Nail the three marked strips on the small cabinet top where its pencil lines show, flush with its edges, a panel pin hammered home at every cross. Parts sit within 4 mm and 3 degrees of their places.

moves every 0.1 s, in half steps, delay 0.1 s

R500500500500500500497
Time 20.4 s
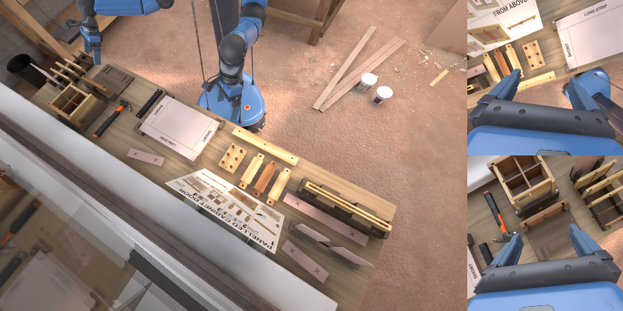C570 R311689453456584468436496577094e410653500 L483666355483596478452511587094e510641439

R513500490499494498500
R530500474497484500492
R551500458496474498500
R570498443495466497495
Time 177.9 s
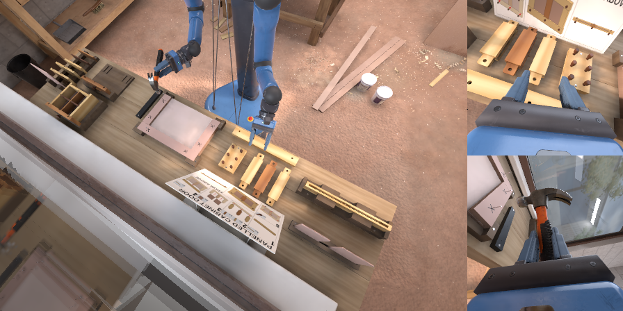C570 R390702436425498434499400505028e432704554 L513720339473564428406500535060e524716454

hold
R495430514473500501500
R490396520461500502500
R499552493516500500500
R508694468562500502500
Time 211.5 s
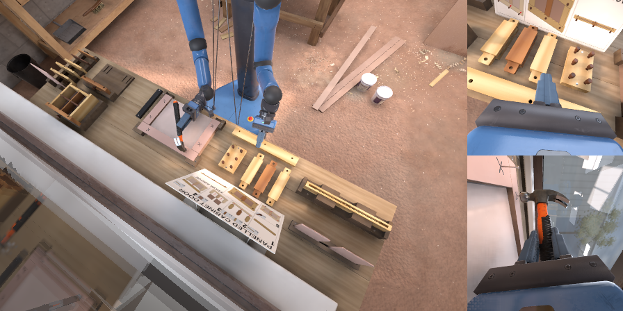C570 R422713363450492414521402497028e437714492 L513721339474565429406501535000e524716454

R501488504498500497500
R495658471551500511500
R496582482523500507500
R501442504479500496500
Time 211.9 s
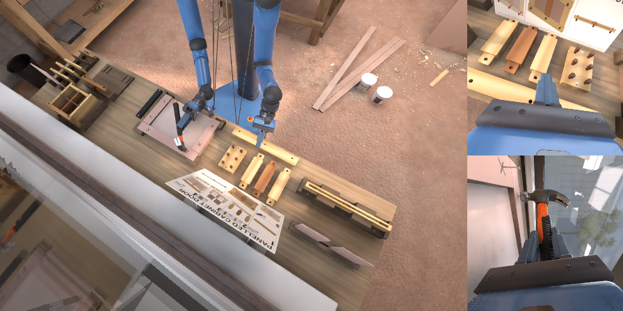C570 R422715363451494413521402495029e436714493 L513721340474565429406501535000e524716454

R503436510482500496500
R502472506
hold
R500496500497500500500
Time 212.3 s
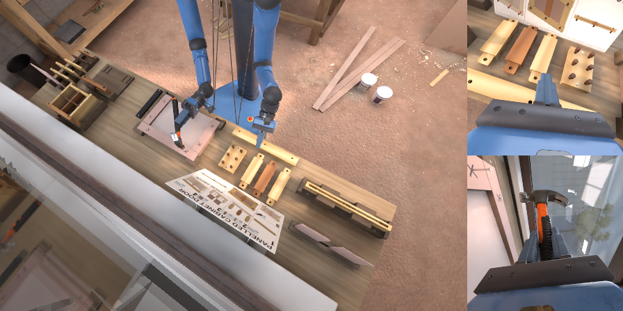C570 R422706364451487414519402503028e436715493 L513721339474565429406501535000e524716454

hold
hold
hold
R501486504494500499500
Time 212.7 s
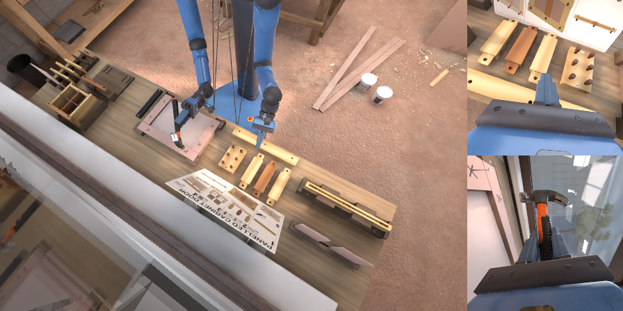C570 R422706364451488414519402503028e436715493 L513721339474565429406501535000e524716454

R502428519473500495500
R502400529465498494500
R499540496514498502500
R495690461563500512500
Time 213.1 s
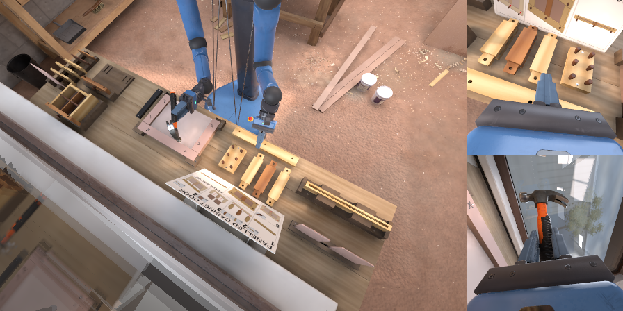C570 R423695367451478416516403516028e436715495 L513721339474565429406501535000e524716454

R497562487518500504500
R503346533446500489500
R504428518478500494500
R497644474549500510500
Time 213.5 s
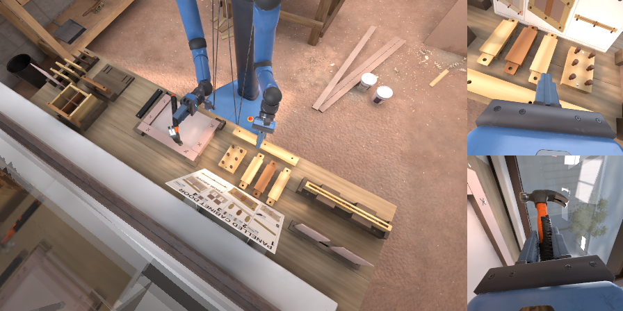C570 R423696366451479415516402515028e436715495 L513721339474565429406501535000e524716454

R496596482529500508500
R503368526453500491500
R504394522467500493500
R497610480539500508500
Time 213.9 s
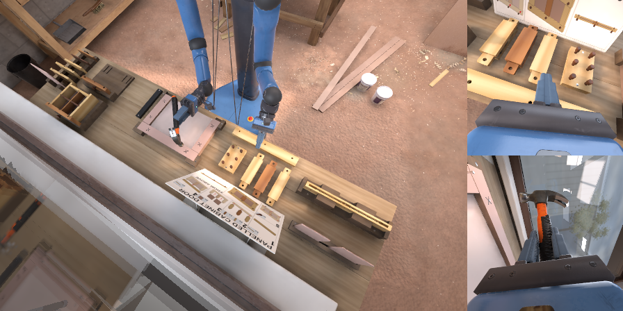C570 R423697366451480415516402514028e436715495 L513721339474565429406501535000e524716454

R496622475540500509500
R502404519465500494500
R505362529454500490500
R500562490521500504500
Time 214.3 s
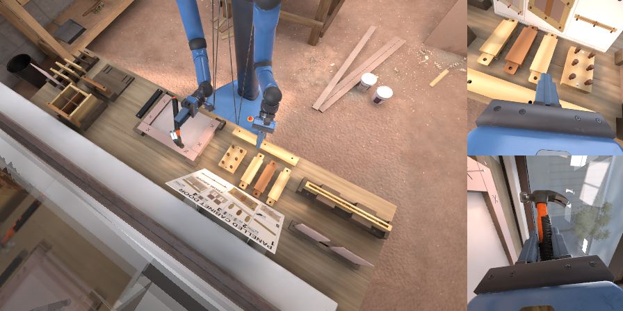C570 R423699366451481415516402512028e436715495 L513721339474565429406501535000e524716454

R496632475541500511500
R500442513478500497500
R505352529449500489500
R499534496511500501500
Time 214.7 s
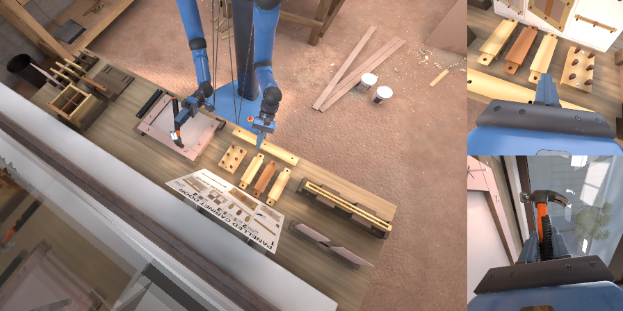C570 R423700366451481415516402512028e436715495 L513721339474565429406501535000e524716454

R494658469551500511500
R496556485517500505500
R502440506479500496500
R503442510483500495500
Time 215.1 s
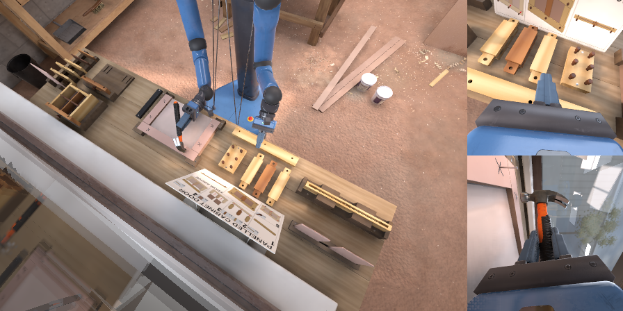C570 R422712363451492413519402499028e436714493 L513721339474565429406501535000e524716454

hold
hold
R499498498496500501500
hold
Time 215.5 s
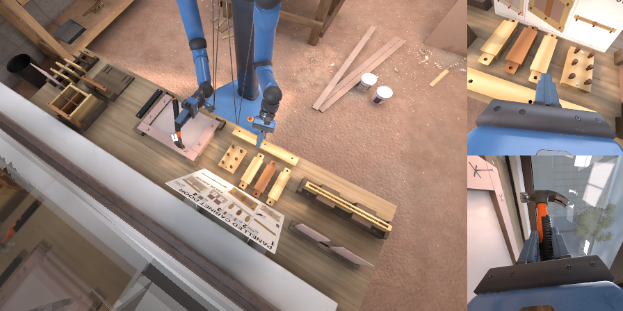C570 R422707364451489414518402503028e436715494 L513721339474565429406501535000e524716454

hold
R501496502
hold
hold
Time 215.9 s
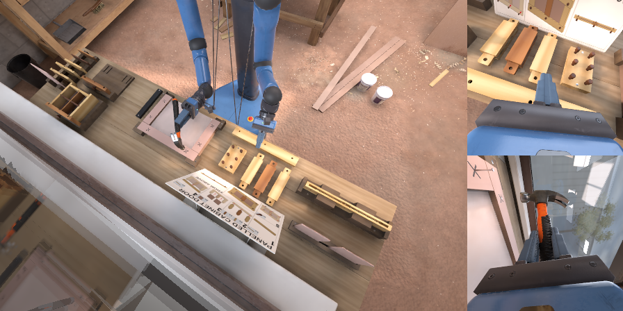C570 R422707364451488414518402504028e436715494 L513721339474565429406501535000e524716454

R507480512496496501500
R517464525493492501500
R532456551486486498500
R547452573480480498500
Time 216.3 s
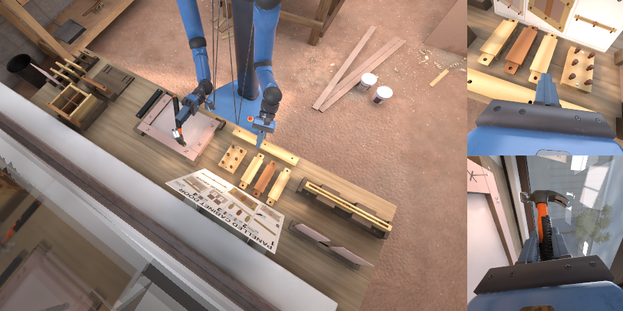C570 R425703368455485412517402507028e436715497 L513721339474565429406501535000e524716454

R555448586479474499500
R557444592477472500500
R554448585479476499500
R547456573482480496500
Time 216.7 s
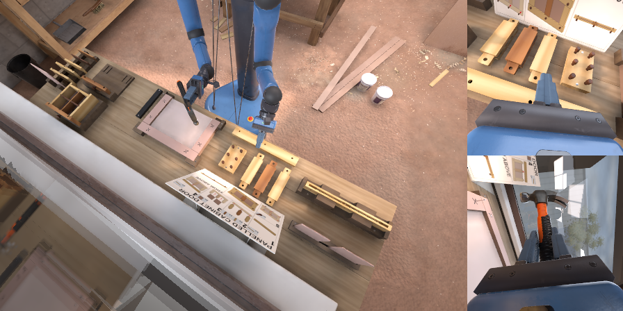C570 R437692387473472408513404525028e432716516 L513721339474565429406501535000e524716454

R535466554486484498500
R525498531495490504500
R521608494530496519500
R516712465562500537500
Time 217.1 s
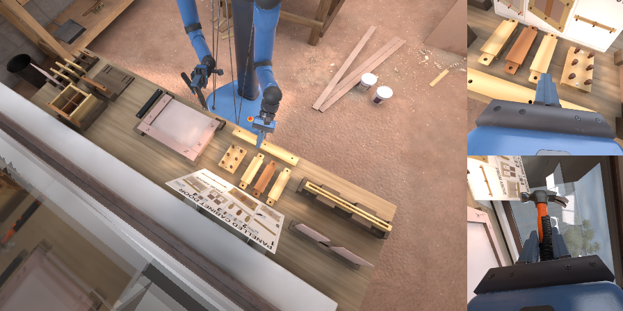C570 R445691397483469406512405529028e427714526 L513721339474565429406501535000e524716454

R505598483526500517500
R492378522461498477500
R491366525460498475500
R502554493515502509500
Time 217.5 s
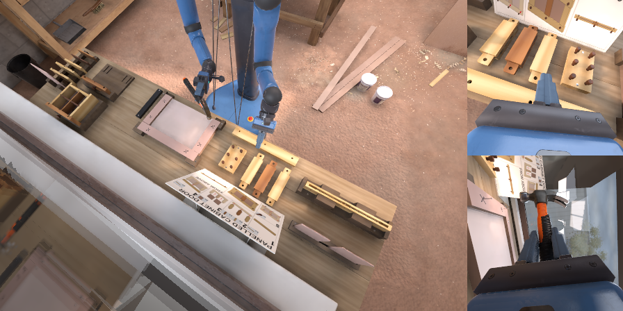C570 R445695396485473405514404525028e427714527 L513721339474565429406501535000e524716454

R511666471548502529500
R500512497501500502500
R491338527449498471500
R495430514480500488500
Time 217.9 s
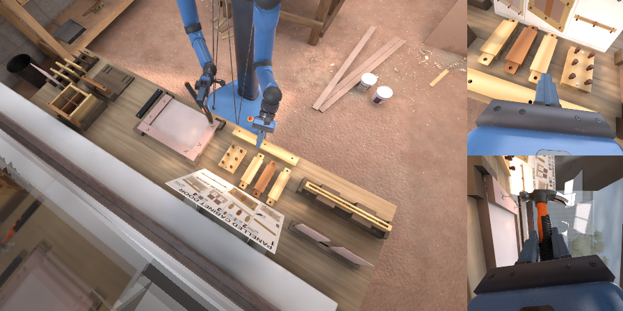C570 R445703395485479403518403518028e427714527 L513721339474565429406501535000e524716454

R508640478540500525500
hold
R499476498491500495500
R496432508483500488500
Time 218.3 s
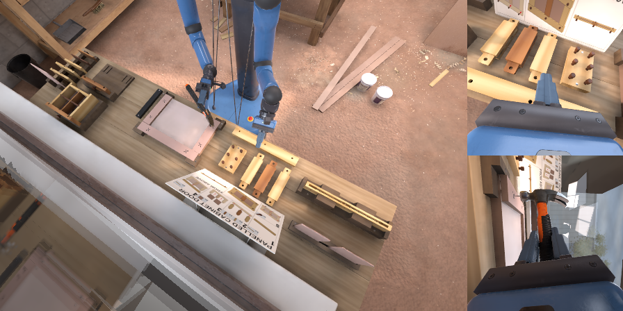C570 R446713393486486402524403510028e428714526 L513721339474565429406501535000e524716454

R499458506487500493500
R500488503
hold
hold
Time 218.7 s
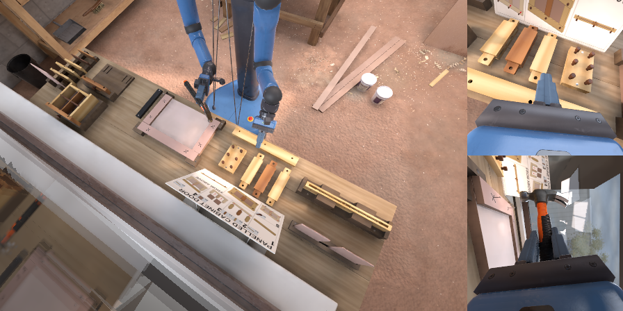C570 R445705394485480403519403517028e427714526 L513721339474565429406501535000e524716454

L487482503500514500500
L471466505500530500500
L448470508502540499500
L427480511502548499500
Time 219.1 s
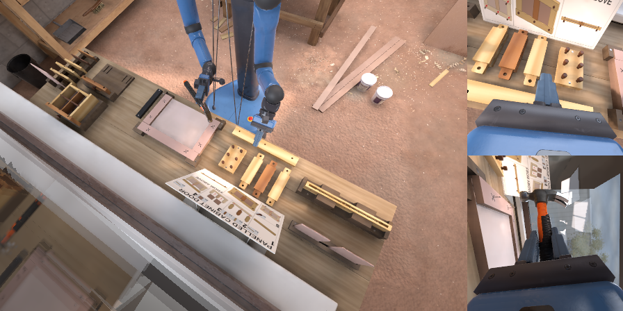C570 R445705394485480403519403517028e427714526 L509716340464565433413501549000e524716450

L413490512500552500500
L407496514500554500500
L408498516502554499500
L410500518503552500500
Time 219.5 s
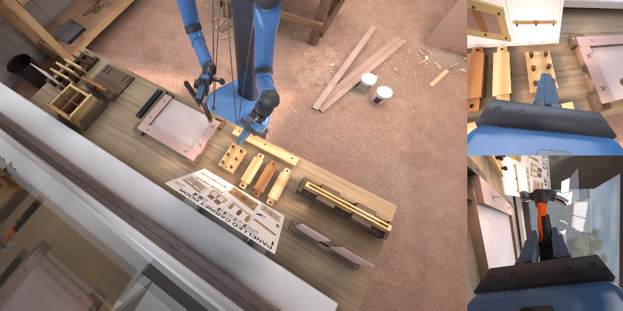C570 R445705394485480403519403517028e427714526 L489715343441566453439501579000e524715441

L410500518501552502500
L411500516500554500500
L414502517502554499500
L421510516502552499500
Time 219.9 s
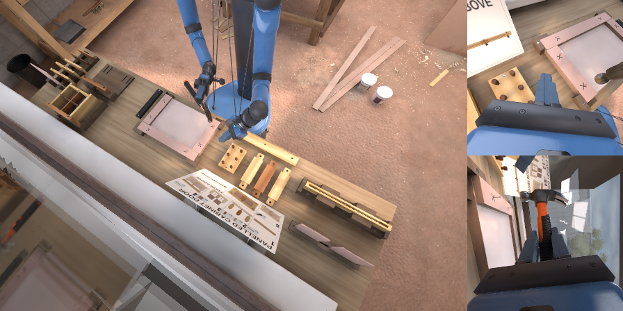C570 R445705394485480403519403517028e427714526 L469715346428567481475501597000e521713430

L440530517500550500500
L460548514500546500500
L479548509500532500500
L491536505500518500500
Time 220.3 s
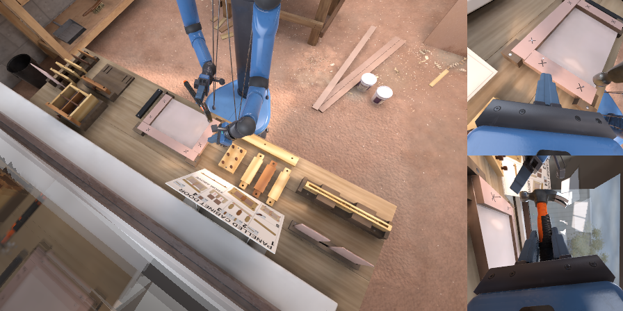C570 R445705394485480403519403517028e427714526 L457723350426567508512500599000e517710419

L497518502500508500500
hold
L501500502
hold
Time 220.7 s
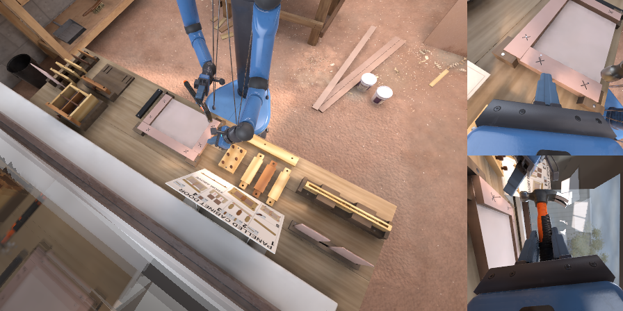C570 R445705394485480403519403517028e427714526 L456727350427567513517500598000e516709417

hold
hold
L491510502
L482518504
L484514505
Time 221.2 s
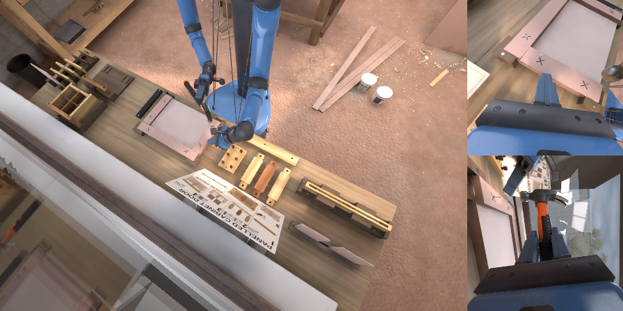C570 R445705394485480403519403517028e427714526 L456728350427567512517500599000e516709418

L490506503
L494502502
L495500504
L495500504
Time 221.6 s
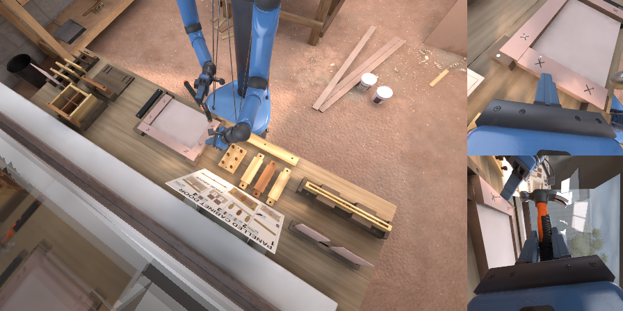C570 R445705394485480403519403517028e427714526 L453730351427567512517500599000e516710419

L495500504
hold
L498500504
hold
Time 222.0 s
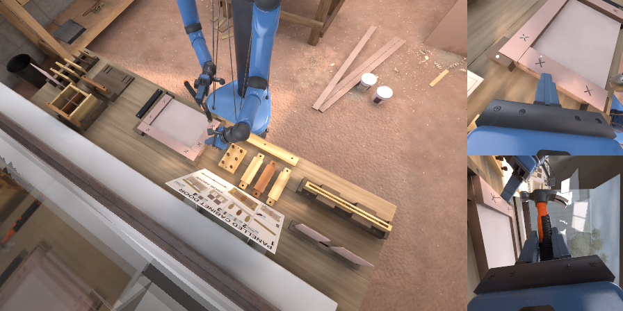C570 R445705394485480403519403517028e427714526 L452730351427567512517500599000e515710419

hold
R495430514477502487500 L498500501
R494396522467502480500 L500500500
R503540495511502507500
R513690467554502534500
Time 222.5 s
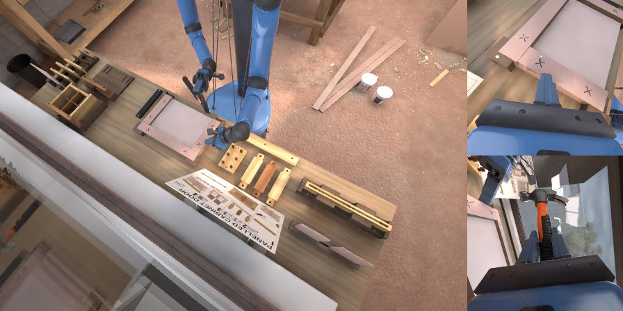C570 R445693396483469406512405529028e427714526 L452730351427567512517500599000e515710419

R504564489516500510500 L500500500
R490346526452498471500
R492416516476500486500
R510638480540500525500
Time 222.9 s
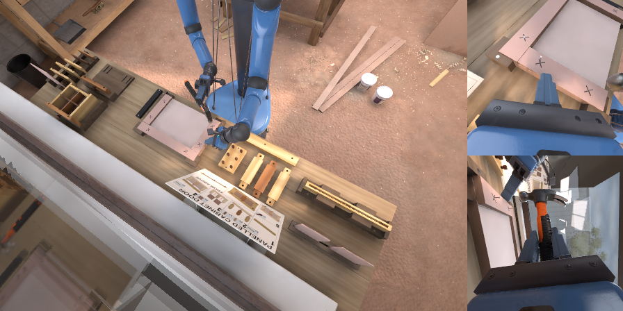C570 R445698395483473405515404524028e427714526 L452730351427567513517500599000e515710419

R508616481532500521500
R492396516467500480500
R492372522463500476500
R505568491520500512500
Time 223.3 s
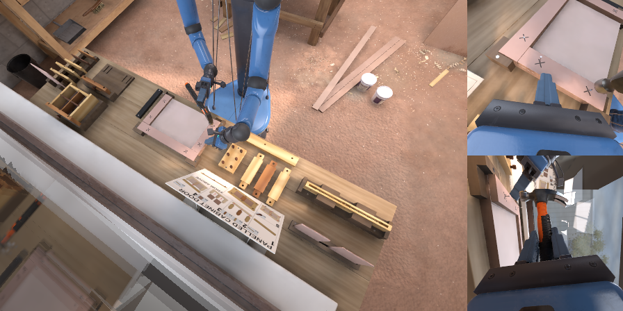C570 R445703395484477404517404520028e427714526 L452730351427567513517500599000e515710419

R511650476542500528500
R497470505488500494500
R490348526455500472500
R500498500499500498500
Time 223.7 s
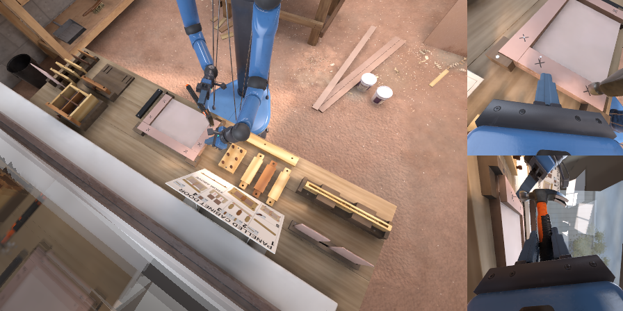C570 R445708394484480403520403517028e427714526 L452730351427567513517500599000e515710419

R512664473546500530500
R502542493509500508500
R490342526451498470500
R494434512480500488500
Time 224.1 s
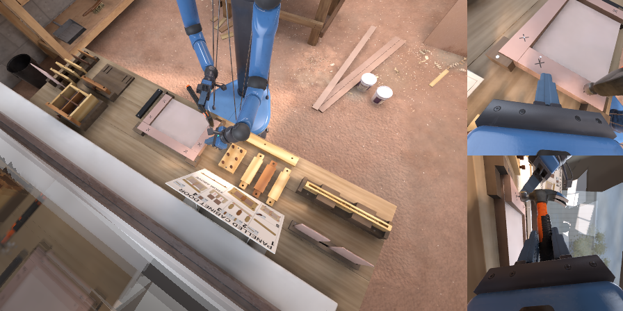C570 R446712393484483403522403513028e427714525 L452730351427567513517500599000e515710419

R510650477544500527500
R506596485526500517500
R492366522459500476500
R494396518471500482500
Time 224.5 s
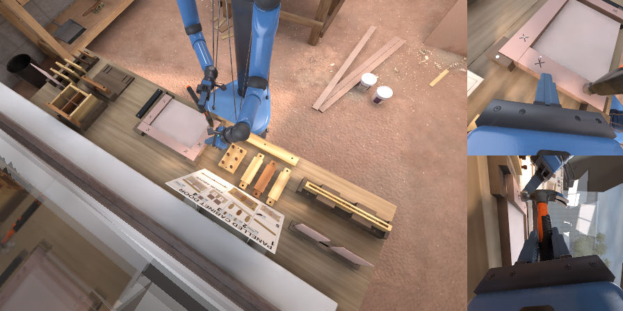C570 R446714393485485402523403511028e427714525 L452730351427567512517500599000e515710419

R508612481532500518500 L498500501500500500500
R507624479534500521500
R494410515470500485500 L500500500
R491370525461500477500
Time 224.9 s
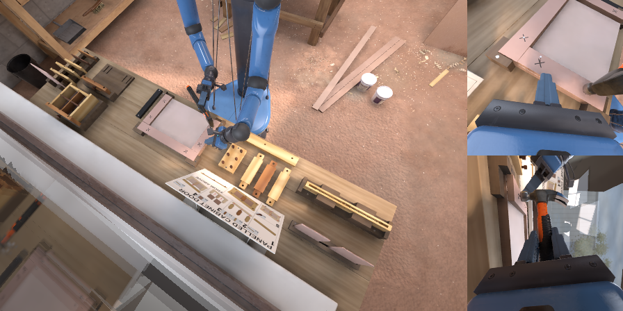C570 R446716393485487402524403509028e428714525 L452730351427567513517500599000e515710419

R504560492517500509500
R510644477540500525500
R498462504485500494500
R490340526452500471500
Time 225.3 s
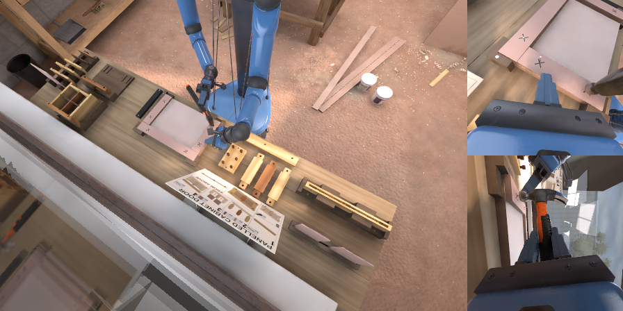C570 R446716393485486402524403510028e428714525 L452730351427567513517500599000e515710419

R500488503498500497500
R510656477545500528500
R503584485522500516500
R497448502484500490500
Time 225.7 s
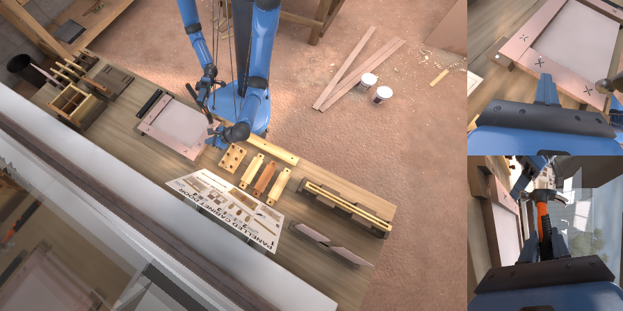C570 R446716393485487402524403509028e427714525 L452730351427567513517500599000e515710419

R497440505484500490500
R500474503
hold
R500496500497500500500
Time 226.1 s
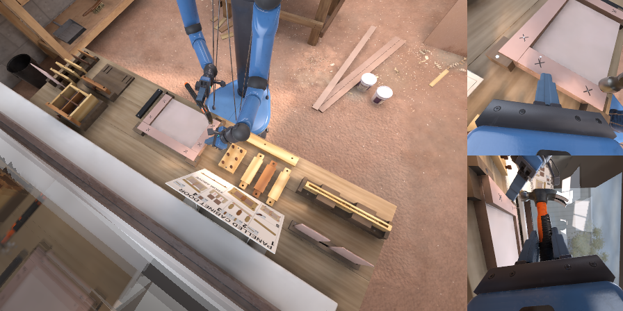C570 R445709394484480403519403516028e427714526 L452730351427567513517500599000e515710419

hold
hold
R495430514477502487500
R492396522467502480500
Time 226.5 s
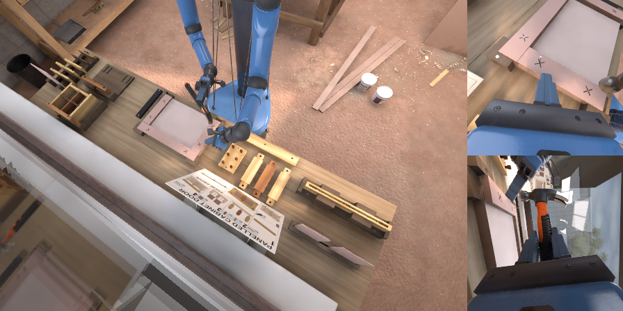C570 R445708394484480403519403517028e427714526 L452730351427567513517500599000e515710419

R502544493511500507500
R514684469553500532500
R502538493509500505500
R491334527448500470500
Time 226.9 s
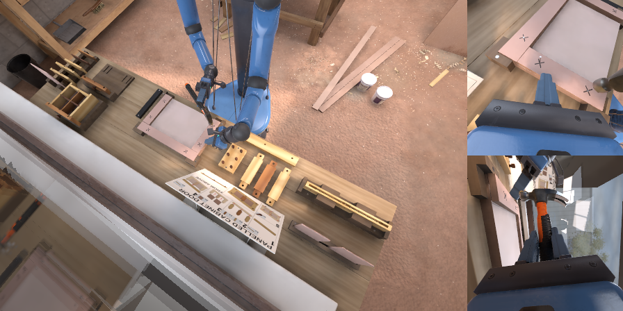C570 R445717393484487402524403509028e428715525 L452730351427567513517500599000e515710419

R496440511484500490500
R511644479544500527500
R507616479532500521500
R497466500488498494500
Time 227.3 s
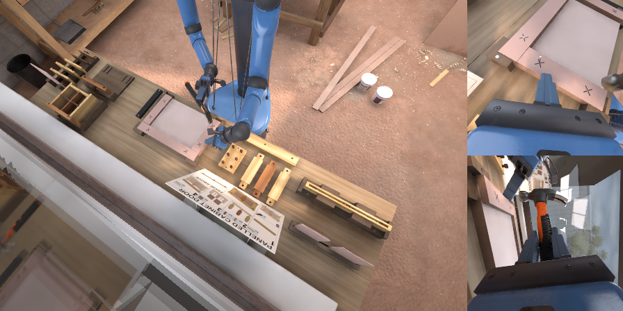C570 R446714393483485403522403511028e428714525 L452730351427567513517500599000e515710419

R496436508483500488500
R499470506
hold
hold
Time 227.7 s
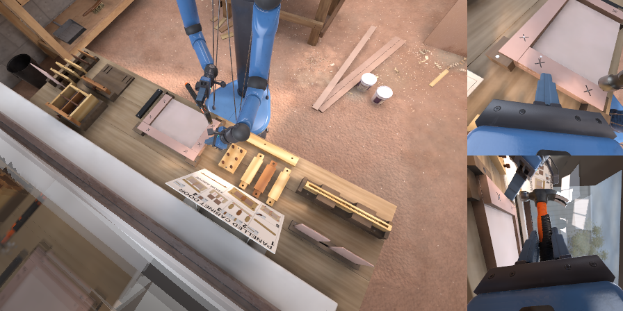C570 R445708393483480404518403517028e427714525 L452730351427567513517500599000e515710419

hold
hold
R495478494496504498500
R492456483493508498500
R483436465488518497500
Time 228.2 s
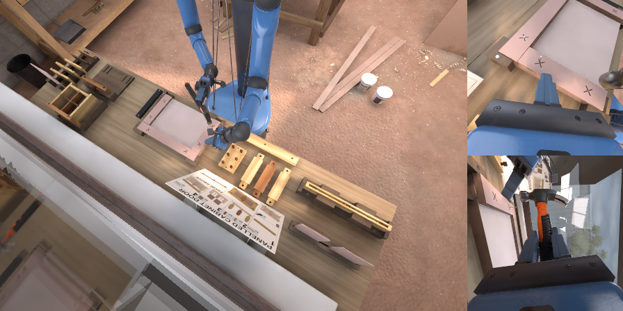C570 R444706392480479404518403517028e428715524 L452730351427567513517500599000e515710419

R476424450483528495500
R475424446485530494500 L500500500
R477432452485528494500
R483446465488520497500
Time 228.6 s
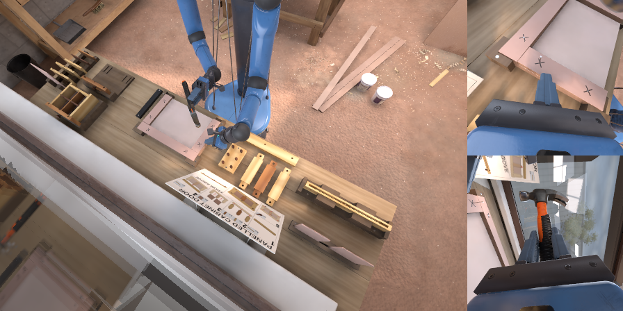C570 R439690382460471413519405523028e433716509 L452730351427567513517500599000e515710419

R489486473500512500500
R496618460540506509500
R503708455568502515500
R501538494510500503500
